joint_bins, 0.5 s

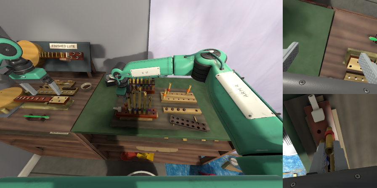R joints 99 3 -104 84 -80 77 -3, 560 106 1064, 1 0 -100, 99 -14 1, 14. L joints 102 79 -85 110 98 -105 32, 479 467 1202, 0 0 -100, 0 100 0, 110. Torso joints 728. Base. Camera 135 2 1522, 72 0 -70, -1 -100 0

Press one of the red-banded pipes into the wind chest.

130 128 130 128 130 130 127 0 128 128 128 127 128 128 128 255 127 128 128 128
